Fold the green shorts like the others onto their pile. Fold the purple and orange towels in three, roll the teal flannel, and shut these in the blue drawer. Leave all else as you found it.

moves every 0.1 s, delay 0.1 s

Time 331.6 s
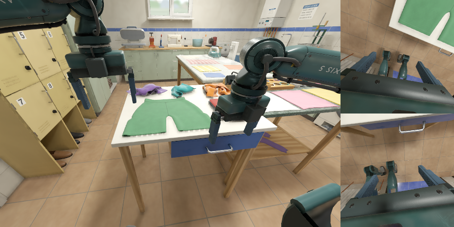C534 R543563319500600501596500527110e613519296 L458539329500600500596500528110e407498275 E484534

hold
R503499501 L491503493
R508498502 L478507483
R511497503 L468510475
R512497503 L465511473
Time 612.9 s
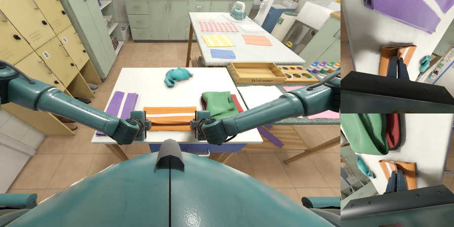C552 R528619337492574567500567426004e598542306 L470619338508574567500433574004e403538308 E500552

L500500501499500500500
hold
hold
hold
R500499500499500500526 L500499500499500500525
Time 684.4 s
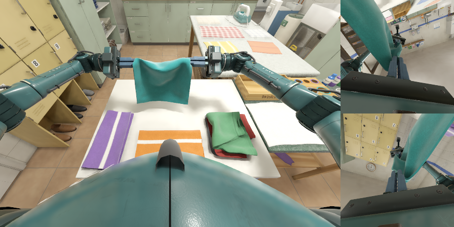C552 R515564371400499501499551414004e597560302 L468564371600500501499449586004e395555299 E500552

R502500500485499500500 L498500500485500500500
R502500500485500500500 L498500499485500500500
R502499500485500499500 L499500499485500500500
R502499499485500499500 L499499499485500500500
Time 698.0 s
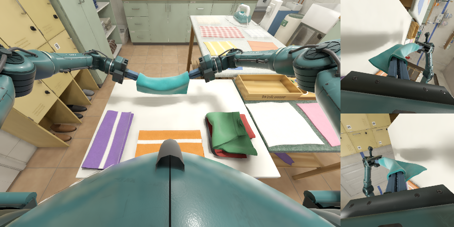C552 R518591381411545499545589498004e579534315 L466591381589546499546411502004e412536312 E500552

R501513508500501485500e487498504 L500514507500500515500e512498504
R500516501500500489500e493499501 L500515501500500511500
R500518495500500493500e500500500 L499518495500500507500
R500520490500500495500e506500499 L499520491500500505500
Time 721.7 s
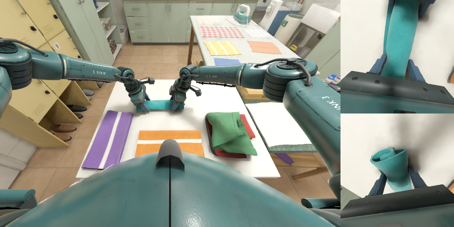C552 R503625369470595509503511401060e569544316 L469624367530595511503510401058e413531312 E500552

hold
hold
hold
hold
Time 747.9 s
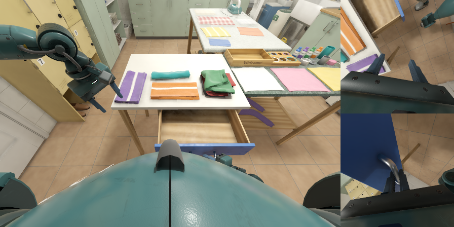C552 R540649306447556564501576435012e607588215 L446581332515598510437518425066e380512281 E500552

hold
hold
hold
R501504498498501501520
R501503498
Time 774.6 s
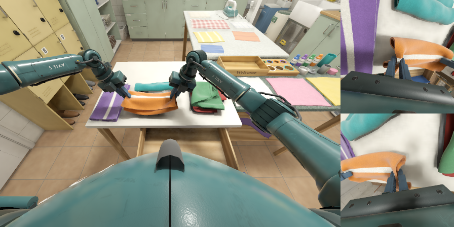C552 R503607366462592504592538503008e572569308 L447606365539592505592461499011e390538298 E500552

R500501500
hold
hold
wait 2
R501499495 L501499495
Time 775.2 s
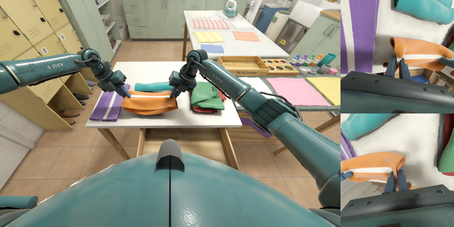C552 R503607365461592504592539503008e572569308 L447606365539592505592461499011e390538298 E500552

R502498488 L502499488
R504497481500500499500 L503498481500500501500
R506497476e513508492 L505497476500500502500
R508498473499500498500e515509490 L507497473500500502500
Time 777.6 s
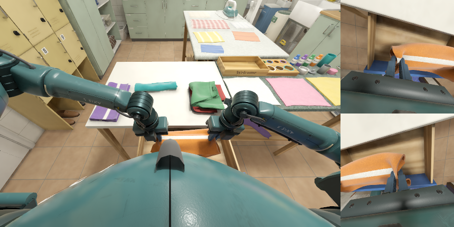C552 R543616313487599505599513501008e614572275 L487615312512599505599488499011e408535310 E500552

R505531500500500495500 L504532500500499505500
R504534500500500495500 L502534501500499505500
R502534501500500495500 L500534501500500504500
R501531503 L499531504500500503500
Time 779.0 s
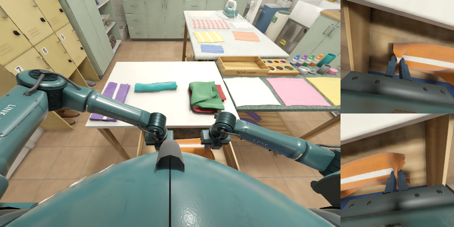C552 R545640315497600505600503501007e609579274 L489639315502600505600498500011e421550313 E500552

R500508500 L499509501
R500510501 L499511501
R500512502500501500500 L500513502
R500513502 L500513503
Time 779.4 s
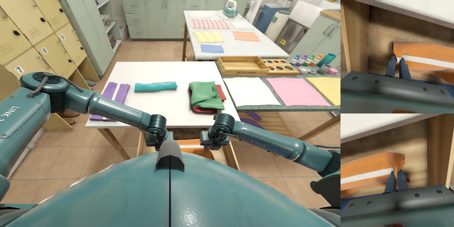C552 R544643315497600505600503501007e609580274 L488643315502600505600498500011e421552313 E500552

R500513504 L499513504500499499500
R500512505 L499512505
R500510507500500500500 L499511507
R500509508500500501500 L500509508
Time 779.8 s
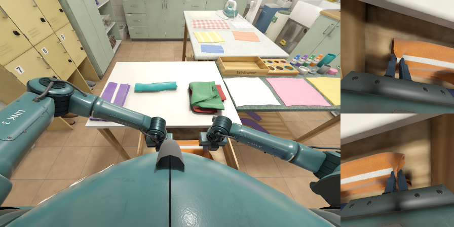C552 R544649317497600505600503500007e607582274 L488648316503600505600497501011e422555312 E500552

R501507507 L500506507
R501504506 L500504505
R500502503 L500502503
L500501501
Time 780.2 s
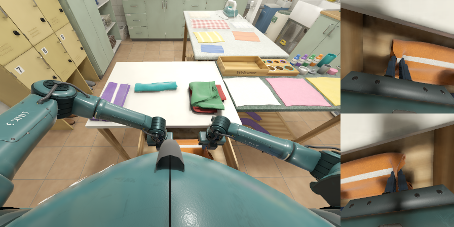C552 R544652319496600505600504500007e606583275 L488651319503600505600497501011e423556312 E500552

hold
hold
R500501500 L500501500
R501503499 L500503500500501499500
R501505499 L500505499
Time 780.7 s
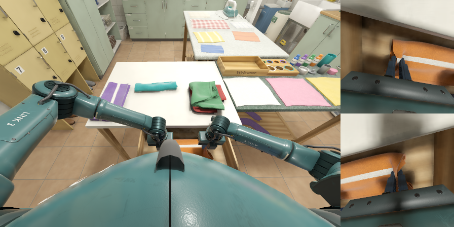C552 R544652320496600505600504500007e606583275 L489652319503600505600497501011e423557312 E500552

R500506499 L499506499
R500506499 L499506499
R500506499 L500506499500500499500
R501507499500500500500 L500505499
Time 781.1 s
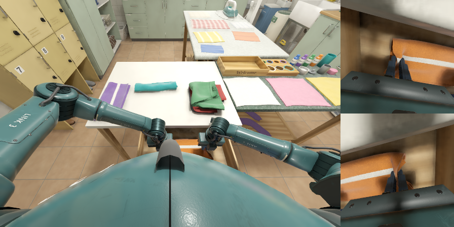C552 R544654319496600505600504500007e605584275 L488654319504600505600496500011e423558312 E500552

R500507498 L499505499
R500498500 L500499500
R500497500
hold
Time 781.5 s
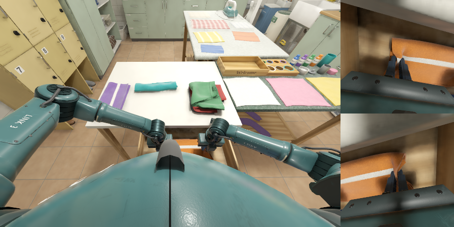C552 R544654319495600505600505500007e605584274 L489655319505600505600495500011e423559311 E500552

hold
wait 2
R503499500500500499539 L497499501500500501535
R506498499 L494497501
R508498499500499499500 L493496501500499501500
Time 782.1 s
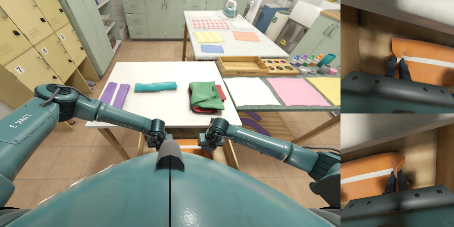C552 R544654319496600505600504500009e606584274 L488654319505600505600495500013e423559311 E500552

R506498500500499499500 L494496500500499501500
L497498500500500501500
R501499500
hold
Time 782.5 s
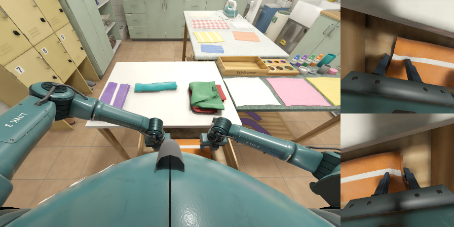C552 R547654319497600505600503501046e607582274 L486653319503600505600497501046e421557311 E500552

hold
R500495500 L500495499
R500489499 L500489499
R501482499 L500482499
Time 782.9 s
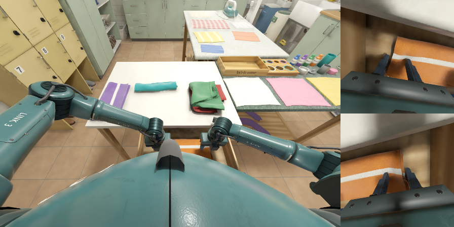C552 R547652319497600505600503501046e607582274 L486652319503600505600497500046e421557311 E500552

R501477499501501500500 L500477498
R501472498 L500472497
R500471497500500500500 L499470497
R499472497 L500472497
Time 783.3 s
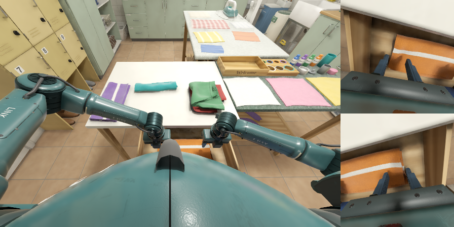C552 R547642318497600506600503500046e610579274 L486642318503600505600497500046e419551312 E500552

R500474497 L500475497
R500480497 L500480497
R500486498 L500486498
R500493499 L500493499
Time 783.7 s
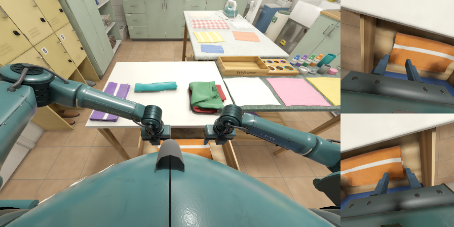C552 R547632317497600506600503501046e612575275 L486632317503600505600497501046e416545313 E500552

hold
hold
hold
R499492501 L498492501500500500536
R498482501 L496482502
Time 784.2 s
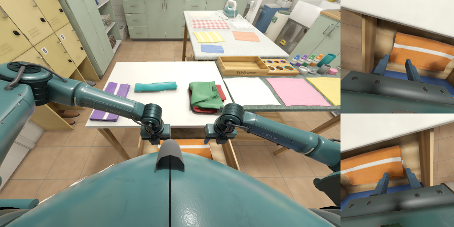C552 R547631317497600506600503500046e612575275 L486631316503600505600497501046e416544313 E500552

R497471502 L492472504500500501500
R497466502499500500500 L489467505500501501500
R495465503 L486466508
R494468503 L483470510
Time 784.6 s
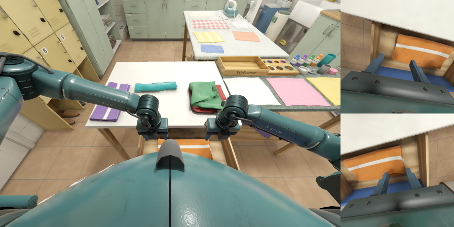C552 R546621317497600505600503500046e612572278 L483620318502600505600498500075e412538312 E500552

R494475503500499501500 L479479513500500501500
R494482504 L476487516e482487490
R493486504 L472491520499500501500
R493488504499500501500e493502508 L468492523
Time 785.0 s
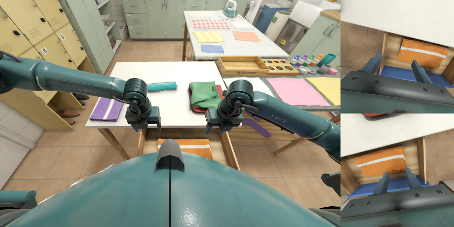C552 R544610319496600505600504501046e611569283 L474611323502600505600498500082e404531308 E500552

R493489505 L465494526
R493491505500500502500 L464494528
R493491506 L463495529499500501500
R492492505500500501500e496494508 L462496530
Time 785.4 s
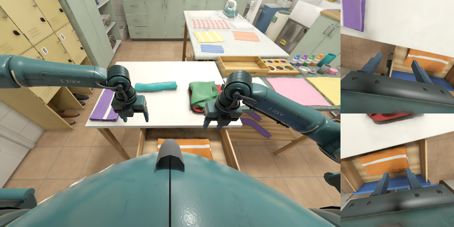C552 R541605321494600505600505501046e608569286 L460608333501600504600499500082e395529302 E500552

R491493506500500501500e496491510 L462497531
R492494506500500501500e496492509 L463498531
R492494507500500501500e495496509 L465499531500500501500
R491493508500500502500 L468500530
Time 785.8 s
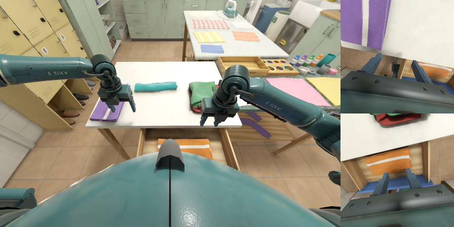C552 R538603323493600505600507501046e606567290 L444607346501600503600499500082e390530298 E500552

R490494509 L469503529499500501500
R489494511500500502500 L470506529
R488494512e491493511 L470509530499500500500
R488495513500500501500e493488512 L472511530
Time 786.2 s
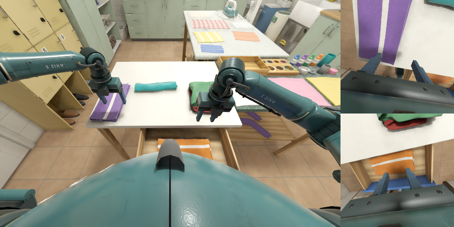C552 R534600327491599505600509501046e603566294 L431607358500600502600500500082e390531298 E500552

R489496513500500501500e492489512 L474512528499499500500
R490497512500500502500e491496509 L477512525
R492497510 L482510520
R494498507 L488508515
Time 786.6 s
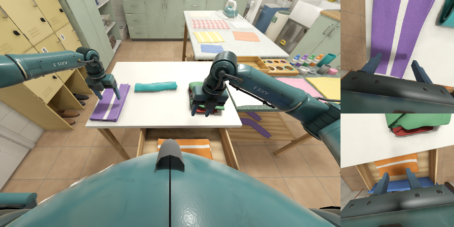C552 R529598332489599504599511501046e599563298 L420612370500600500600500500082e395536302 E500552

R497498504 L494504508
hold
R499500500
hold
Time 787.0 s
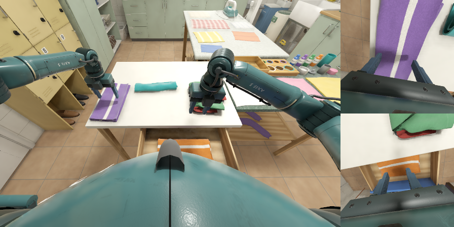C552 R527597334488599504599512501046e598562300 L417614374500600500600500500082e398538304 E500552

hold
L500502500
L500504500
L500508500
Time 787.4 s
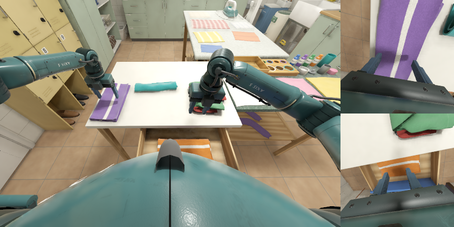C552 R527598334488599505599512501046e597562300 L417615374500600500600500501082e398538304 E500552

L500509500
L500510500
L500510500
L500509500
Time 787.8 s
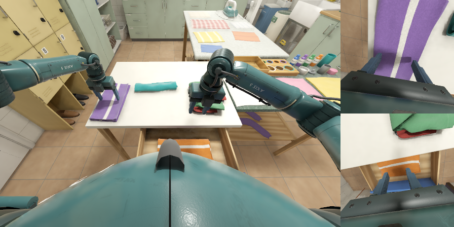C552 R527598334488599505599512501046e598562300 L417619374500600500600500500082e399540305 E500552

L500506500
L500503500
hold
hold
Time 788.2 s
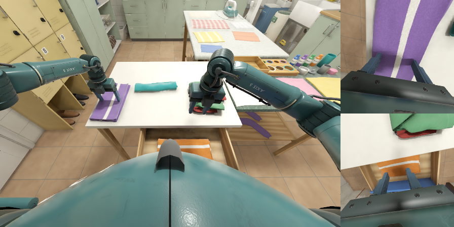C552 R527598334488599505599512501046e598562300 L417621374500600500600500501082e399541305 E500552

L500500500499500500500
L500502500
L500505500
L500506500
L500505500
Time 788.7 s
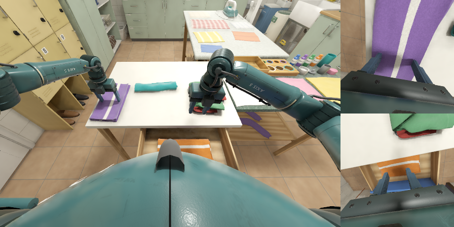C552 R527598334488599505599512501046e598562300 L416622374500600499600500500082e400542305 E500552

L501505500
L500506500
L500506500
L500499500
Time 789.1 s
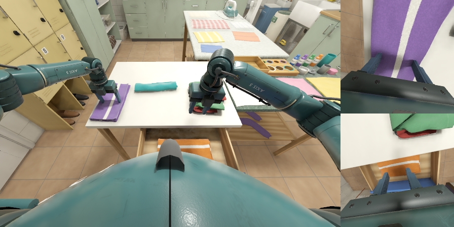C552 R527598334488599505599512501046e598562300 L417624374500600500600500500082e401543305 E500552

hold
hold
hold
hold
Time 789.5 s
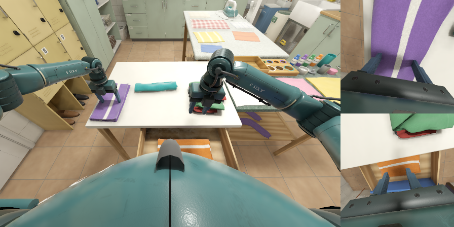C552 R527598334488599505599512501046e598563300 L417623374500600500600500500082e400543305 E500552

hold
L500501500
hold
hold
L500502500
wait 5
L501501498500498500500
L503502496500495500500
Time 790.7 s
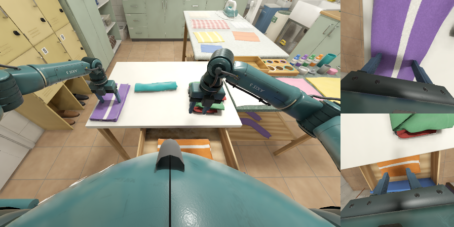C552 R527598334488599505599512501046e597562300 L417623374500600500600500501082e400543305 E500552

L504502495500492500500
L506501494500490500500
L508501493500489500500
L509502492500488500500
